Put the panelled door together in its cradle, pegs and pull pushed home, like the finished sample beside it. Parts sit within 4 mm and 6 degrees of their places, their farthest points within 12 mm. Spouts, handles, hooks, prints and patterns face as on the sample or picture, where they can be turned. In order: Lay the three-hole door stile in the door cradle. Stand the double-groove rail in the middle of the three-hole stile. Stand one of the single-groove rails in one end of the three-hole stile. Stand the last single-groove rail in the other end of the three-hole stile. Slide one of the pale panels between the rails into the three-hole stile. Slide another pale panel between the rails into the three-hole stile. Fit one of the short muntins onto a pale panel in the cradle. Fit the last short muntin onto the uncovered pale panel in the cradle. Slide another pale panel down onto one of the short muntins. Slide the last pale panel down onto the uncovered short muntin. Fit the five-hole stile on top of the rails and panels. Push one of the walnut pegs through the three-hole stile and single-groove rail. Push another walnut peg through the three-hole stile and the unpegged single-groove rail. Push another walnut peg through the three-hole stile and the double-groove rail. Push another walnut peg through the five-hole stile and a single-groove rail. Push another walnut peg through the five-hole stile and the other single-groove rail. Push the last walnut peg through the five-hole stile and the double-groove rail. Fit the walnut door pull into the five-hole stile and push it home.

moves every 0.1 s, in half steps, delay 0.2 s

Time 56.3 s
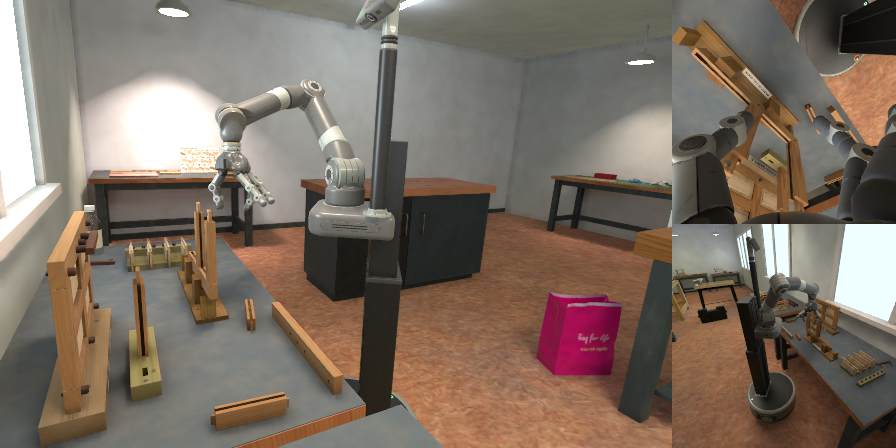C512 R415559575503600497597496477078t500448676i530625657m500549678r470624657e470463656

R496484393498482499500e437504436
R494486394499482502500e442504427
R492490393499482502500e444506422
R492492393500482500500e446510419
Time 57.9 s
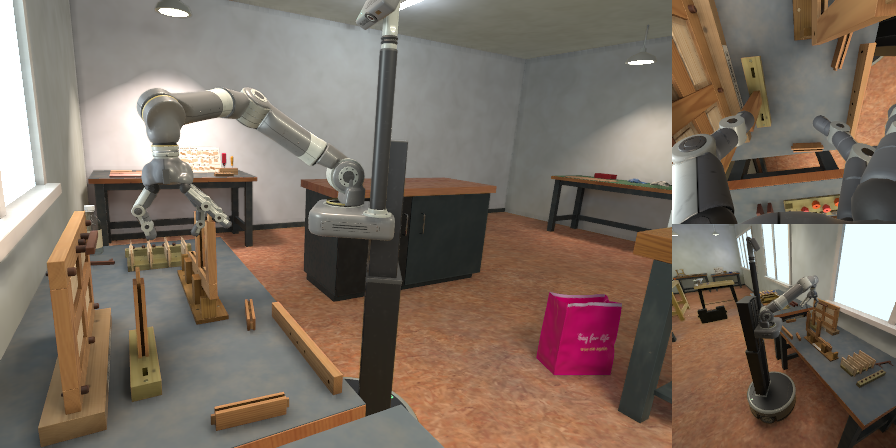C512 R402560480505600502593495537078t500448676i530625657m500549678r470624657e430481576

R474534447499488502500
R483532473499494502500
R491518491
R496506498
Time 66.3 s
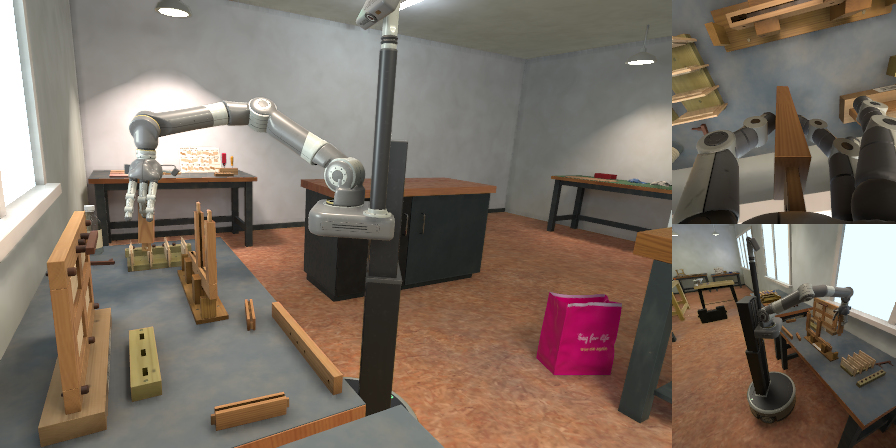C512 R341569574496600495524496403017t500480675i530595676m500520677r470598675e429484627

R500498500499544497500e500500500
R500498500497566496500
R499500502496584495500
R502500501496592495500
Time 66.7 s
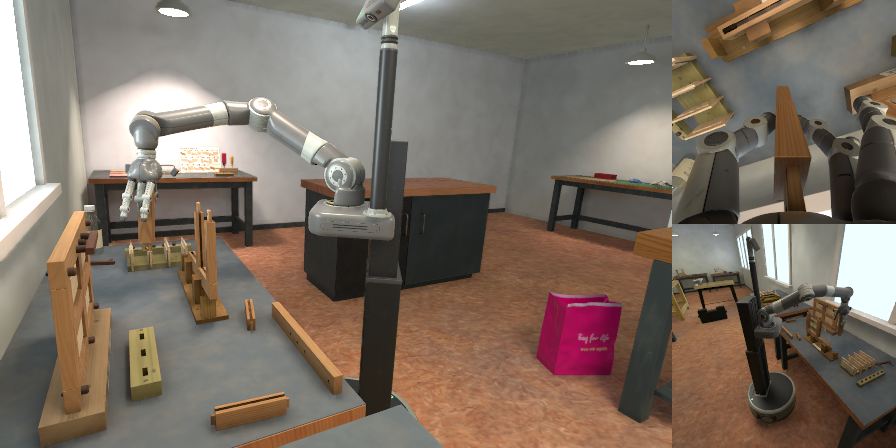C512 R342569574496600495501495400017t500480675i530595676m500520677r470598675e429484626

R500498500496594495500e504494493
R501498498496594495500
R500500500497592494500
R500498500497592494500e502492492
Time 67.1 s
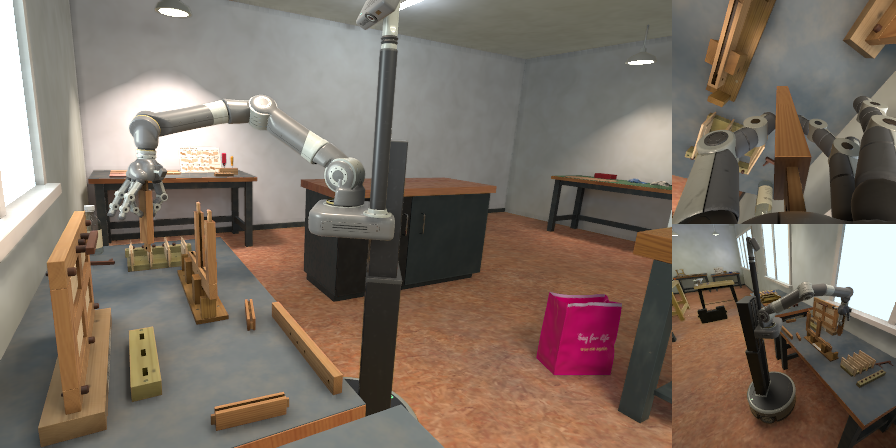C512 R341569574496600495436493424017t500480675i530595676m500520677r470598675e429482625

R500498500496594495500
R501498503497594496500
R502498501496592495500e504492493
R501498498496592495500
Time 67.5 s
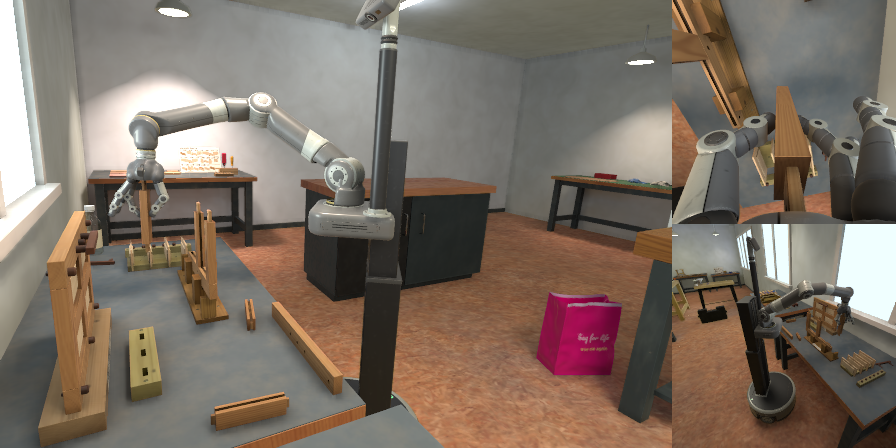C512 R341569574496600495403495477017t500480675i530595676m500520677r470598675e430480623

R500500500496594495500
R500498500496594495500e503492490
R502500501497592494500
R500500500496592495500
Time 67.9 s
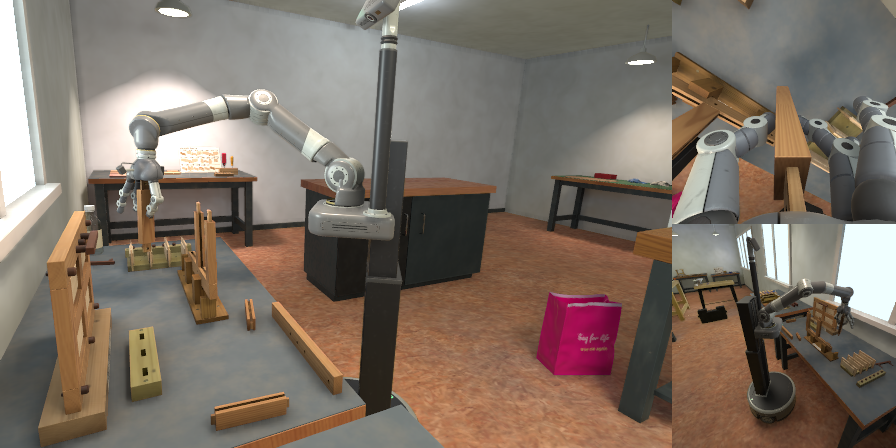C512 R341569574496600494417500556017t500480675i530595676m500520677r470598675e431478620

R500498500497592496500e505488487
R502498501498594495500
R500498500496594495500
R499498497496592495500e505492487
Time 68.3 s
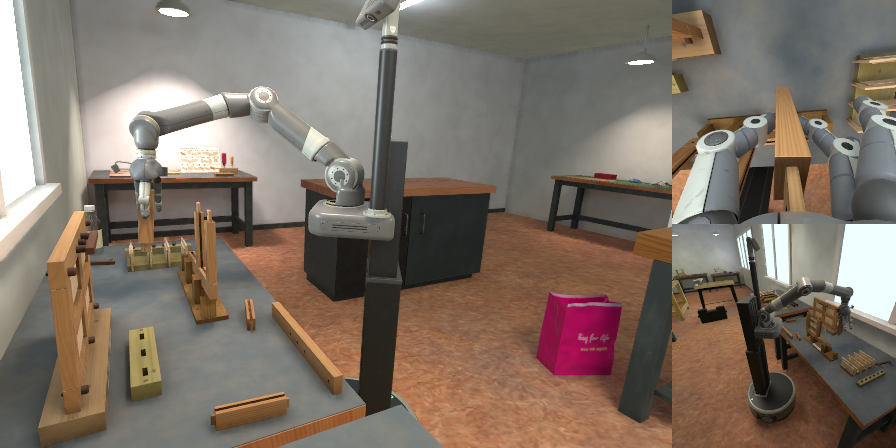C512 R342569574496600495475504597017t500480675i530595676m500520677r470598675e432476617

R500498500497590496500
R502500501497574496500
R504500502497552496500
R514500517499534497500
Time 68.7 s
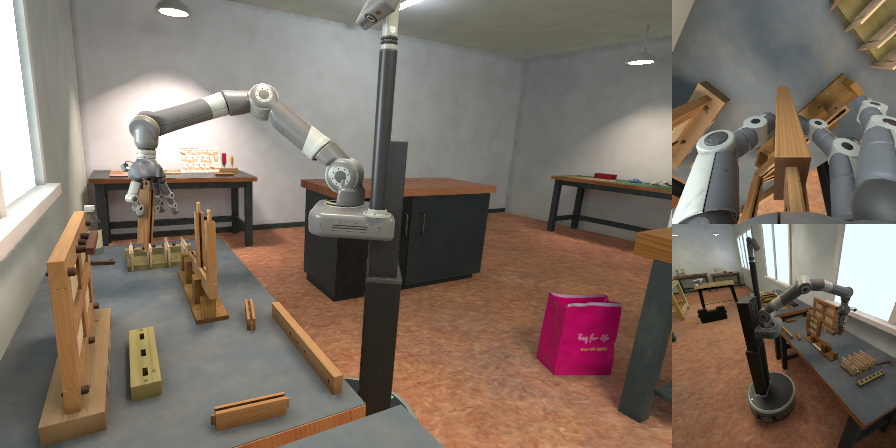C512 R341569574496600495543507590017t500480675i530595676m500520677r470598675e433474614

R528502536502522496500
R545504556503520495500e527474530
R554504568502524492500
R557506574502528492500
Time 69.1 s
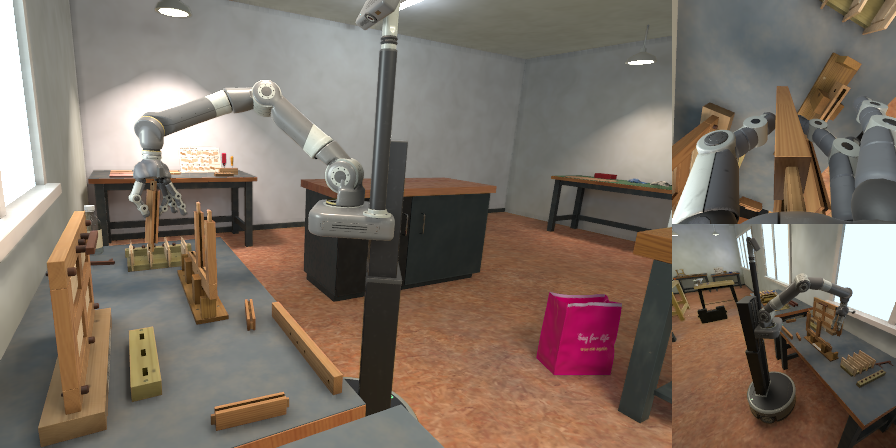C512 R346569579497600496565505576017t500480675i530595676m500520677r470598675e435470614

R558508573502528492500
R559510568502528492500
R552512563502526492500
R540514549502520492500e519490519
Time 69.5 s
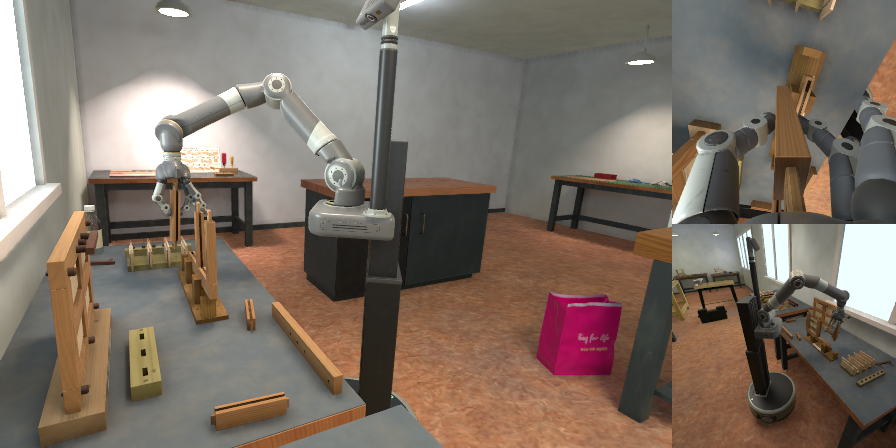C512 R359571596502600497580500561017t500480675i530595676m500520677r470598675e444463621

R526512532503512495500
R514508517502506496500
hold
hold
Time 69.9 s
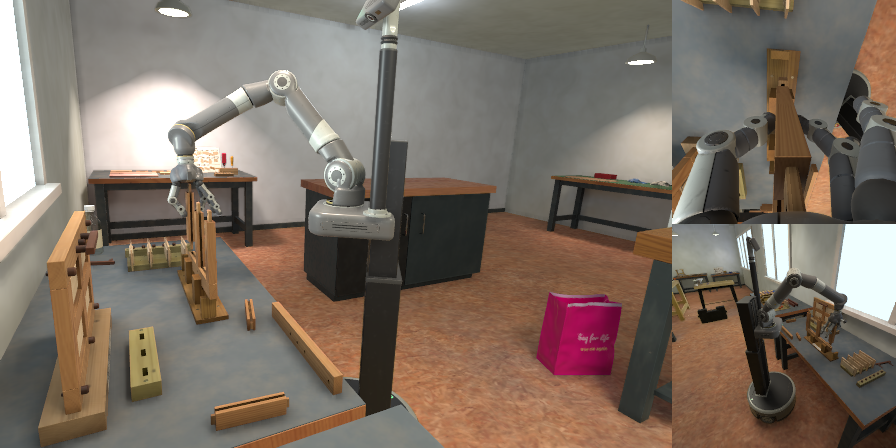C512 R367574605506600498587496549017t500480675i530595676m500520677r470598675e449460624

hold
R498508499
R498518499
R497518501501502498500
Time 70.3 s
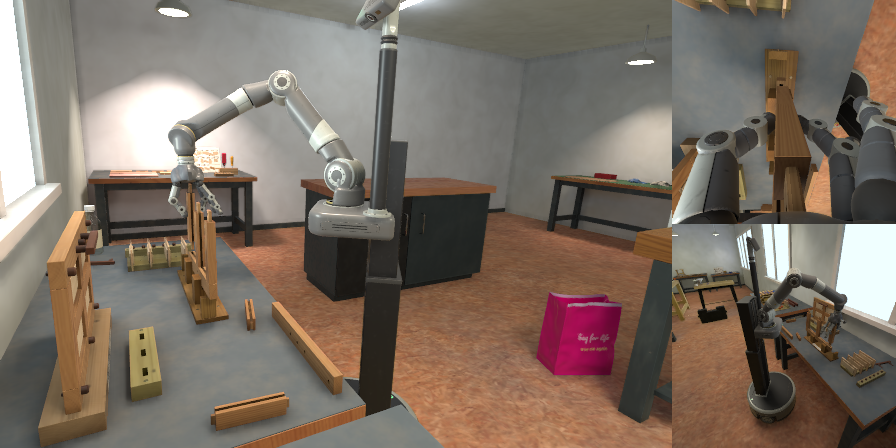C512 R367574605506600498587496549017t500480675i530595676m500520677r470598675e449460625

R498514499
R499510497500500500500
R500510500
R502516501
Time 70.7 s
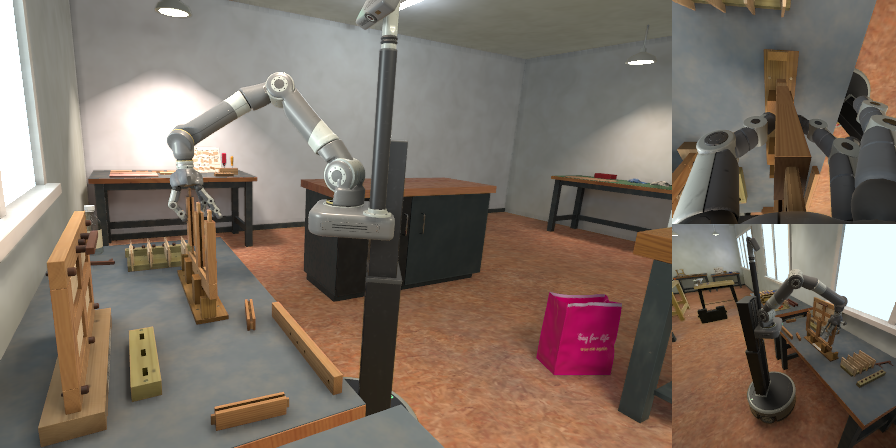C512 R367578605507600498587495548017t500480675i530595676m500520677r470598675e447462625

R503520499
R501518498
hold
hold
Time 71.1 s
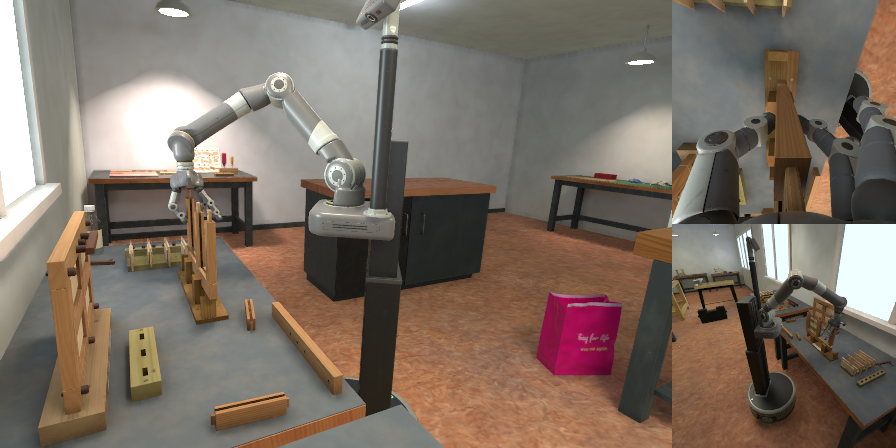C512 R367580605507600498587495548017t500480675i530595676m500520677r470598675e446462625

hold
R502520501
R503530499
R503534499499500502500
R503534499
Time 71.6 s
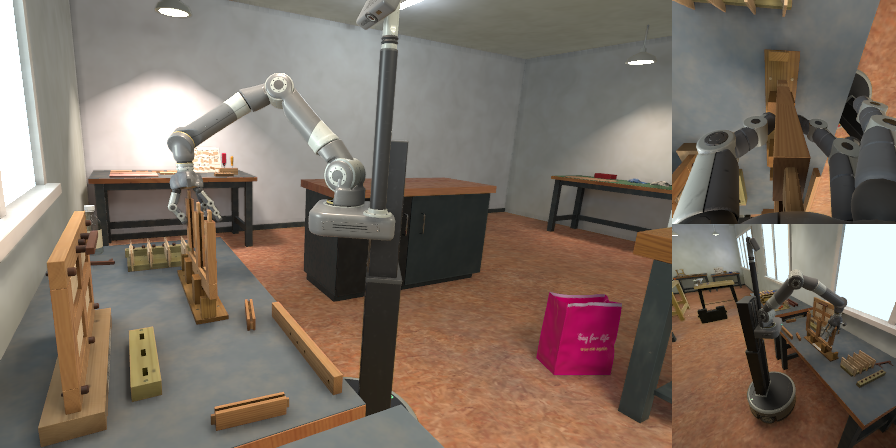C512 R367581605506600498587495548017t500480675i530595676m500520677r470598675e446463625

R504534500
R502530501
R500522500
hold
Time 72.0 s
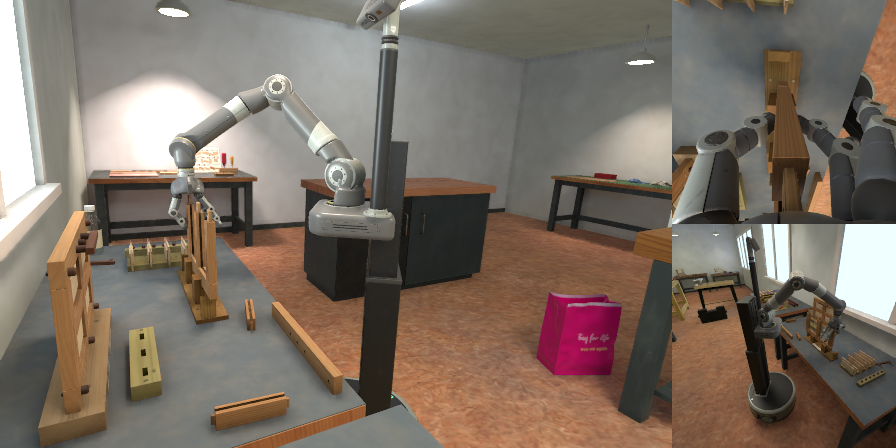C512 R367586605505600498587496548017t500480675i530595676m500519677r470598675e444464625

R502510501
R502500501
R500498500
hold
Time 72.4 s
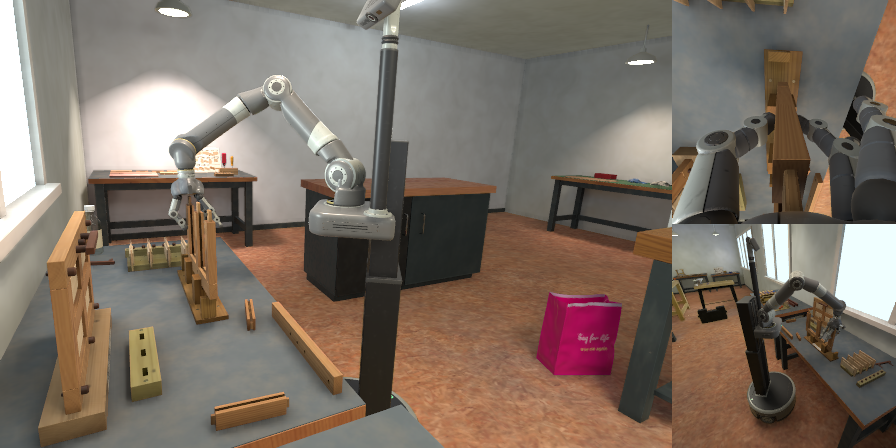C512 R367586605506600498587496548017t500480675i530595676m500519677r470598675e444464625

hold
R496498507e501504512
R491498516
R489498524
R488498523
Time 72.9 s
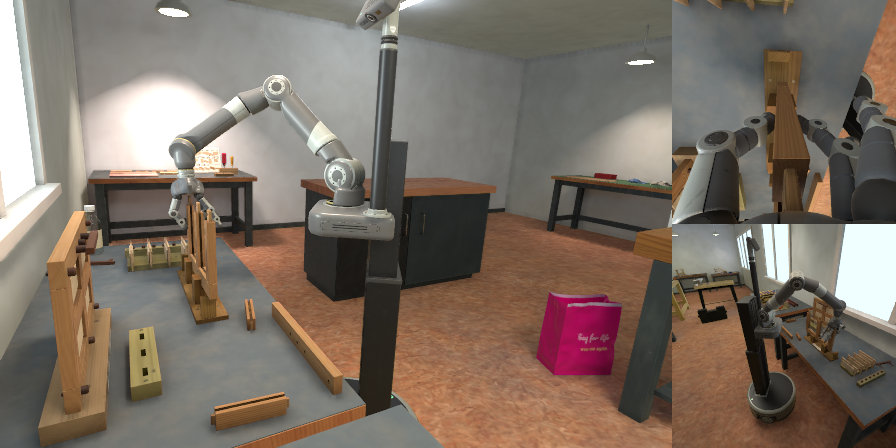C512 R367586605506600498587496548017t500479675i530595676m500519677r470598675e444464626

R488500523
R487500525
R487498525
R489498521
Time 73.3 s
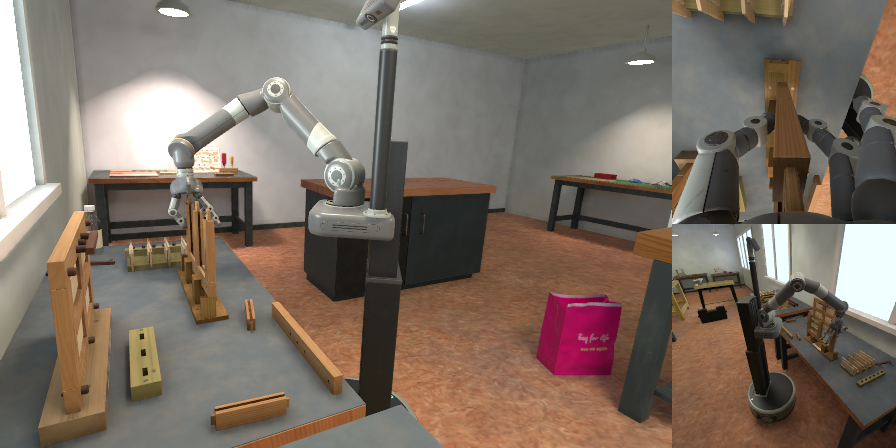C512 R364586610506600498587496548017t500479675i530595676m500519677r470598675e443466628

R494498511502500501500
R501498498504500502500
R502502496505500503500
R503502495505500503500
